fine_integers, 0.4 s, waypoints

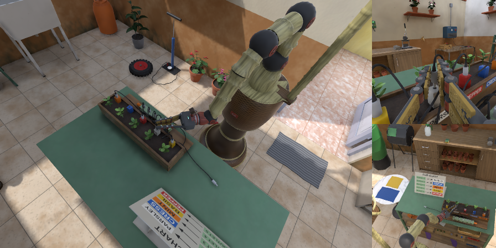R 713 -166 167, 88 -48 1, -48 -88 1, 12. Base. Camera 985 222 920, -43 -34 -84, -73 68 9
71321,-16579,16712,19271,-4756,19488,1247,0,0,0

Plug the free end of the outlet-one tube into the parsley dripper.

71270,-16655,15864,19276,-4770,19480,0,-17,-4,0
